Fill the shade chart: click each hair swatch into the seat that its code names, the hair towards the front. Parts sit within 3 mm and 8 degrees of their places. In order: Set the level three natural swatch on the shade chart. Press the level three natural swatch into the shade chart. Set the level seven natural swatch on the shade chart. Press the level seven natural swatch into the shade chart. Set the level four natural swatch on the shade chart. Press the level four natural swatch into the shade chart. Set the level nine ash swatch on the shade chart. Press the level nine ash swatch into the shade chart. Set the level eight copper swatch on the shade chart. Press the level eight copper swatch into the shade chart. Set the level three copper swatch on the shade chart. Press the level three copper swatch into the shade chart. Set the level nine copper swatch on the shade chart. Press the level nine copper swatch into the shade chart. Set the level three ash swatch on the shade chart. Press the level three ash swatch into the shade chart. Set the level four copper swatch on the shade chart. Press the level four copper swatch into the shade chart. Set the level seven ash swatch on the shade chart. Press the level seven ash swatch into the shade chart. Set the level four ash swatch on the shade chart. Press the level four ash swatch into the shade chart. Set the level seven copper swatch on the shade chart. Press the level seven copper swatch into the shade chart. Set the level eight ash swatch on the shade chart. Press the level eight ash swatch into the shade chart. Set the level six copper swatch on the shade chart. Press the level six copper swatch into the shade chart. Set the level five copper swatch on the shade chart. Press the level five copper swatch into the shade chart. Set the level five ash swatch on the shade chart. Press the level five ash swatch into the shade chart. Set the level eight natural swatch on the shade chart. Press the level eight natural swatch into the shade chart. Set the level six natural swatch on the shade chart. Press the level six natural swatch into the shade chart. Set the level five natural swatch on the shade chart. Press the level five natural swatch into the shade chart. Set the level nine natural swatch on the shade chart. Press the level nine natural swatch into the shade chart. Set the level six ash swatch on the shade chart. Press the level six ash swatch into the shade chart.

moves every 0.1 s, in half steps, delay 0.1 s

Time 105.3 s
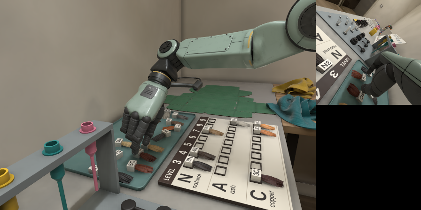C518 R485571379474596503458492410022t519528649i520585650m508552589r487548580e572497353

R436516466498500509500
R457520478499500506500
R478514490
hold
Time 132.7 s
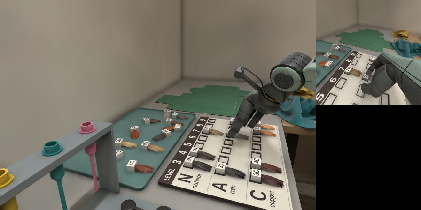C518 R559575409456589513543508590018t520529648i522580648m508552589r486549579e623512303

Rt500501500i497504503
R490554482i497506503
R494524489484498501500i496506503
R494492499484496499500t500497500i496509503
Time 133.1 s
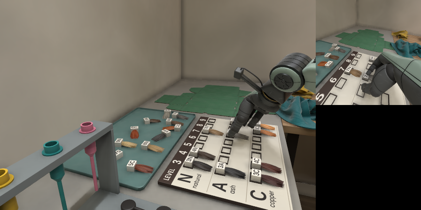C518 R559575408456589513543508590018t520530648i521581650m508552589r486549579e623512303

R487478507487486495500i496508501
R476468511492476489500
R466472515495472487500i500499498
R456484515497470484500i501496498
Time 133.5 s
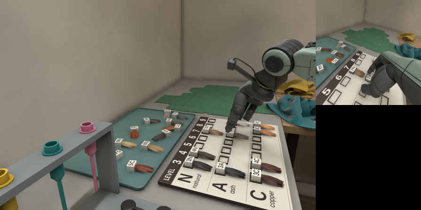C518 R555570409461592502532511594025t519527648i519590651m508552589r486549579e621513306

R448494517499470484500
R444500518501470484500
R444500518503470485500
R448498515503468485500
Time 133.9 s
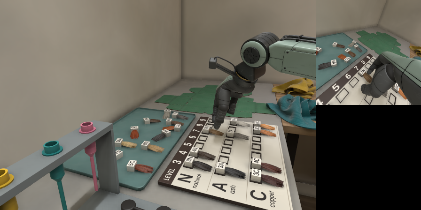C518 R544569413474596494511509599023t519527648i520585650m508552589r486549579e614514316

R448498513503468485500
R448500515503470485500
R446500515505470485500
R446500515507468486500
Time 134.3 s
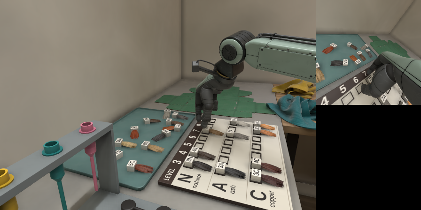C518 R533569416488599492488506599023t519527648i520585650m508552589r486549579e606513325

R448502513507468486500
R450504513507470486500
R450504513510470488500
R450504513510468488500
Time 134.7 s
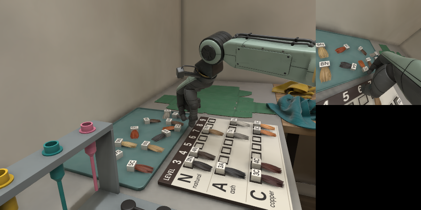C518 R522570419501600496465503594023t519527648i520585650m508552589r486549579e598511333

R450508513510468488500
R451512510510468490500
R461518508511472492500
R471524506509476494500
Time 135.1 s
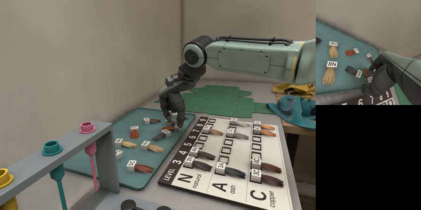C518 R511572422510599505444501583023t519527648i520585650m508552589r486549579e590508338

R482516504505486497500
hold
hold
hold
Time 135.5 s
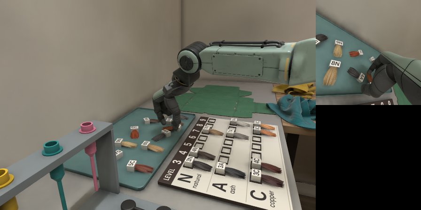C518 R508574423512599510437500577023t519527648i520585650m508552589r486549579e588507340

hold
R490508500
R480516500
R484524499
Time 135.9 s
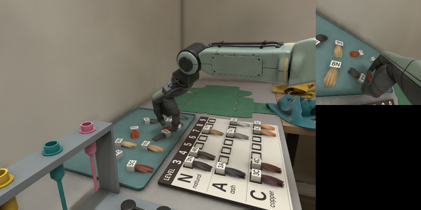C518 R507576423512599509437500578023t520527648i520585650m508552589r486549579e587507340

R494528499
R498520498t500504500i500496500
R500506500t500508500i501493500
Rt500511500i501490500
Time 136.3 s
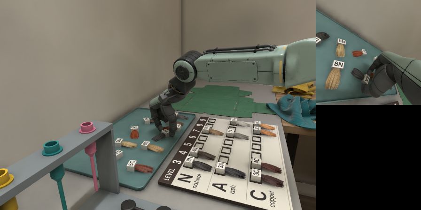C518 R505580423512599509437500578020t520529648i520584650m508552589r486549579e585506342

Rt500507500
Rt500502499i500497499m500500499
Rt501507498i501492498m500500497r500500497
R500498500t502514496i502487496m500500496
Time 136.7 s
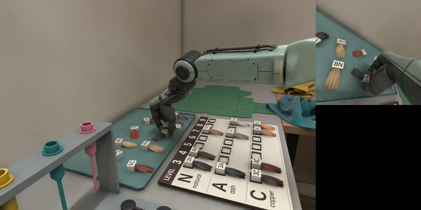C518 R505580423512599510437500578012t519534649i521578650m508552589r486549579e585506341

R500482500i502487496m500500496r500500496
R500464500500498500500t501516496i502486496m500500496r500500497
R502458498500484500500m500500496r500500497
R505460495500472500500m500500496r500500497
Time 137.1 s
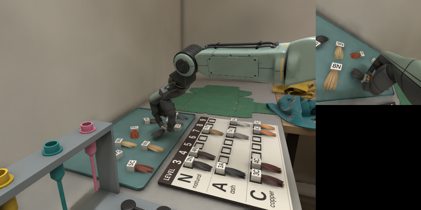C518 R505575423511599510435500576010t520535648i521577649m508552584r487549575e586506341

R510466490500466500500t502515496m500500496r500501497
R515472483498464500500
R521482475498464498500m500500496r500501497
R525488472500464500500
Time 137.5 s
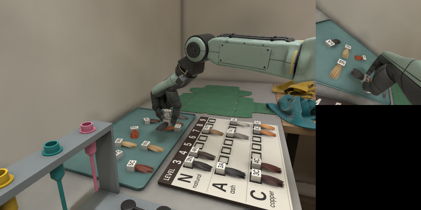C518 R508568420508599512418500557010t519535648i521577650m508552579r486550571e591508339

R526494470500464500500m500501497r500501497
R526494470498464500500
R527496472498464500500
R527498472498464500500m500501499r500501499
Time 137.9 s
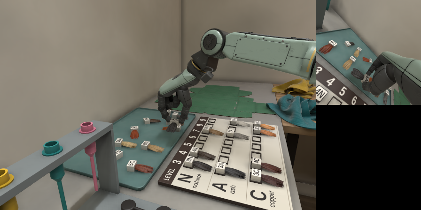C518 R513566413504599515405500532011t519535648i521577650m508553576r486551568e597510336

R526500470500464498500
R526500470500464498500
R526500470498464500500
R528502470498464500500
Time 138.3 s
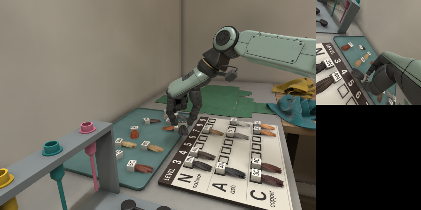C518 R519566407501599516400500504011t519535648i521577650m508554575r486552568e601511333

R527502472498464498500
R527500472500464498500
R527500472500464498500
R528502470498464498500
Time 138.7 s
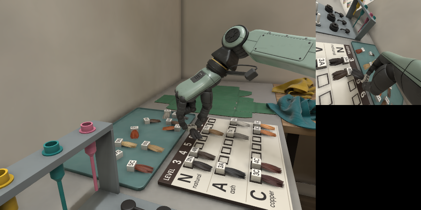C518 R525566400496599515403500477011t519535648i521577650m508554575r486552568e603512332

R526502470498466498500
R526504470498464500500
R527504472500464498500
R527504472500464498500
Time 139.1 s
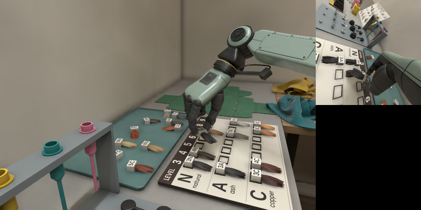C518 R530566393492599514413499451011t519535648i521577650m508554575r486552568e604512332

R527504472498464498500
R526504470498464498500
R524504470500466498500
R527506472500466498500
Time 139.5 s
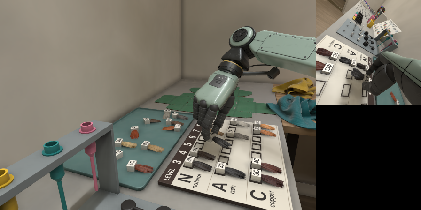C518 R536567387489599511430500429011t519535648i521577650m508554575r486552568e604512332

R527508472498464498500
R523510473498464498500
R518518478500468500500
R515522485500472500500
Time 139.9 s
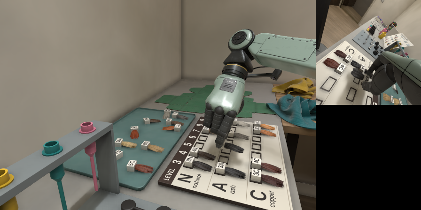C518 R541569381487599508451500413011t519535648i521577650m508554575r486552568e604512332

R509516492500484498500
R502504498
hold
hold
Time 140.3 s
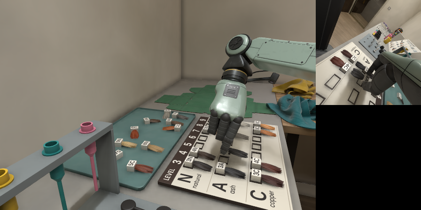C518 R543572379486599506460500408011t519535648i521577650m508554575r486552568e604512333

R500514500498504500500
R500528500498508500500
R500526500
R500520500
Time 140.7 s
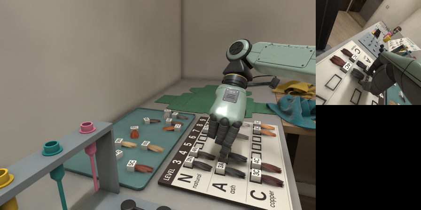C518 R543576379487599506457499410011t519535648i521577650m508554575r486552568e604512333

R500518500
R500516500t502511497i502489497
R500506500t501504499i501496499
R500500500t500499500i500501500
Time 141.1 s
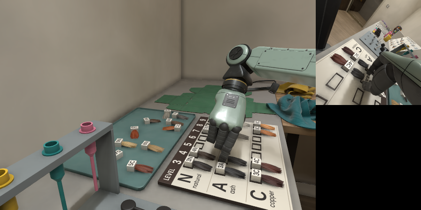C518 R543578379486599506457499410011t519536648i521577650m508554575r486552568e604512333

R500500500t500499500
Rt500499500
Rt500499500i500501500
Rt500497500i499502500
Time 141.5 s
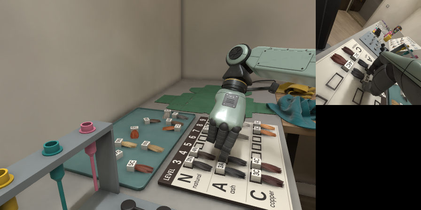C518 R543578379486599506457499410014t519534648i521579650m508554575r486552568e604512333

Rt500496500i499503500
Rm500500501r500500501
Ri500501500m500499506r500498505
R500496498i500501500m500499507r500499506
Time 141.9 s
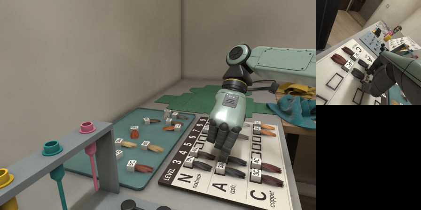C518 R543578379486599506457499410019t519530648i520582650m508554576r486551568e604512333

R500480498m500500507r500499506
R502466502502500500500m500499510r500498508
R514474518509500496500t501503500i501496500m500499507r500498506
R525492530515500493500t501500500i500499500m500500505
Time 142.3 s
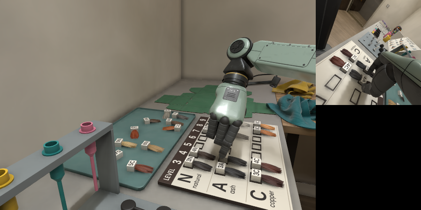C518 R543573380487599508457501410019t519530648i520583650m508552587r487549577e604512332

R519510523511500494500t501503500i500497500
R508522511t500499500i499501500
R504532507
R504542509
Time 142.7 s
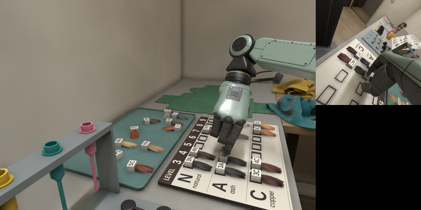C518 R547574383489599513457508410017t520532648i520581649m508553589r486548579e605512332

R506544509i500501501
hold
hold
Ri500500502
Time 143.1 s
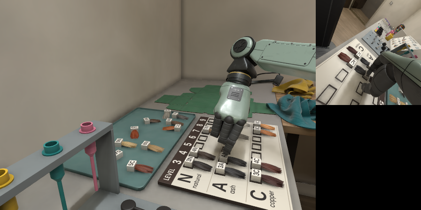C518 R547575384487599511457504410018t520531648i520583649m508553589r486548579e604511334

hold
hold
R498516500i500499502
R495492495t500496501i500502502
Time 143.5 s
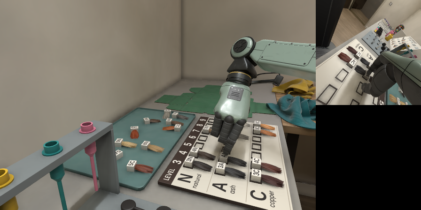C518 R547575384488599511457504410019t520531648i520583650m508553589r486548579e604511334

R492476493507498496500
R492464491506494501500
R477468480502488502500t500499500i500501499
R457478472500486502500
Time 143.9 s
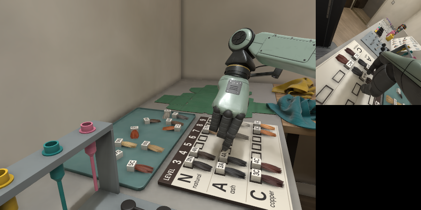C518 R545569383488598513460508409023t520527649i520585651m508553589r486548579e605512332

R445488471501486504500
R444496469499488504500
R455496473498490502500
R469496480498494502500
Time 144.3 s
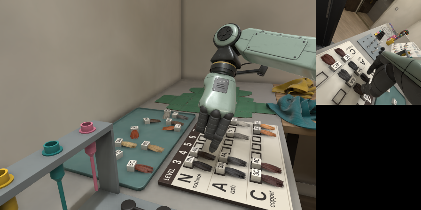C518 R534567376485598512469507405023t520527649i520585650m508553589r486548579e601511332

R483498489498496502500
hold
hold
hold
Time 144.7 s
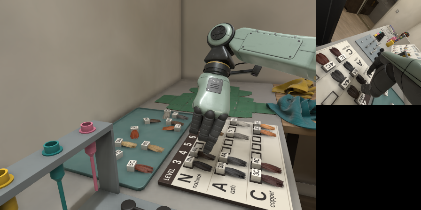C518 R530566374484598511472506404023t520527649i520585650m508553589r486548579e599511333

B500500499
B503500494
B508500484
B513500472
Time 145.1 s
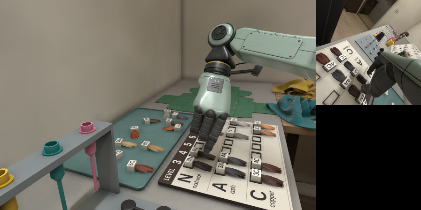C518 R531566375484598511470506405023t520527649i520585650m508553589r486548579e599511334

B518499461
R501502504 B523499452
R503500504 B526499447
B528499442
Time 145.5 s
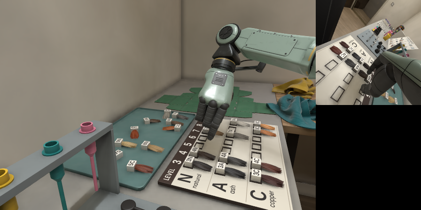C518 R539566394486598513459506409023t520527649i520585650m508553589r486548579e601511343

B529498439
B529498438
B528498442
B526499448
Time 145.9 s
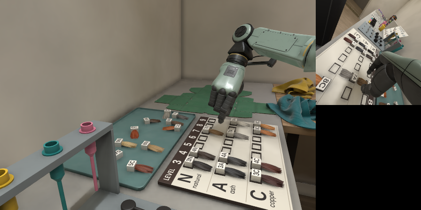C518 R555566420488598515442506418023t520527649i520585650m508553589r486548579e607511358

B522499455
B518499461
B514499471
B509499483
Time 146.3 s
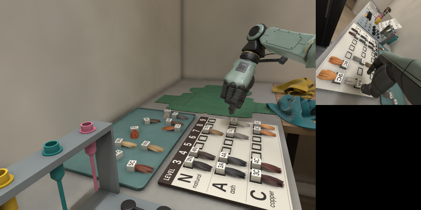C518 R570566437491598517432506427023t520527649i520585650m508553589r486548579e613511369

R498500498
hold
hold
hold
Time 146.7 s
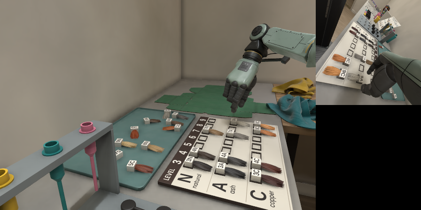C518 R572566439491598517431506428023t520527649i520585650m508553589r486548579e614511371

hold
R496500501 B500500500
R477500499500494502500
R454502497501488504500
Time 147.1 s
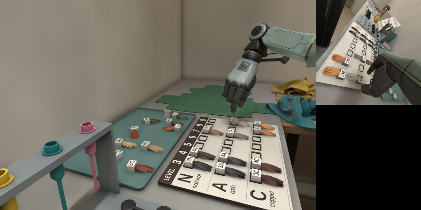C518 R571566439491598517431506428023t520527649i520585650m508553589r486548579e614511371

R429504494501482504500
R409506495501478506500
R399506495502476508500
R395506495500476508500
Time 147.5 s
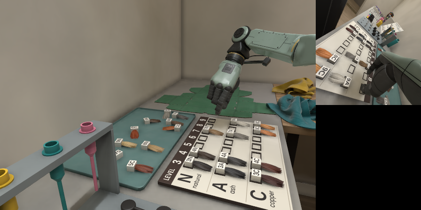C518 R554567438485598516442505419023t520527649i520585650m508553589r486548579e609510376

R392508494500474508500
R392512494500474510500
R399516495500476510500
R409518496500478508500
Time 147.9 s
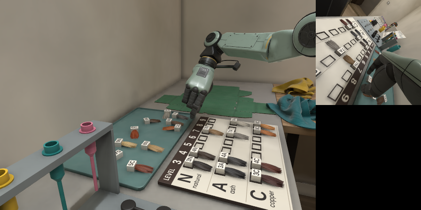C518 R530570436477597512459502409023t520527649i520585650m508553589r486548579e598505386

R432522496499482506500
R458526496499488504500
R482518500499494504500
hold
